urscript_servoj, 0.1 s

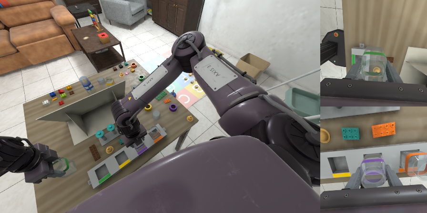R joints 91 13 -121 107 -60 -8 -7, 354 -25 89, 0 0 -100, 15 -99 0, 53. L joints 121 66 -132 127 -71 1 66, 366 279 203, 0 0 -100, 99 15 0, 53. Torso joints 780. Base. Head -28 55. Camera 119 -32 719, 50 -27 -82, -47 -88 0
servoj([1.5890, 0.2196, -2.1051, 1.8650, -1.0552, -0.1349, -0.1149]) # right
rq_move(132) # right
servoj([2.1051, 1.1458, -2.3117, 2.2233, -1.2458, 0.0140, 1.1543]) # left
rq_move(132) # left
set_torso([0.780])
set_base([0.000, 0.000, 0.0000])
set_head([-0.4941, 0.9661])

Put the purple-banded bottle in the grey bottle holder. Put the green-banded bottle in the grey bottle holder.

servoj([1.5663, 0.2112, -2.1189, 1.8436, -1.0390, -0.1512, -0.1276]) # right
rq_move(143) # right
rq_move(143) # left
set_base([0.000, 0.000, 0.0003])
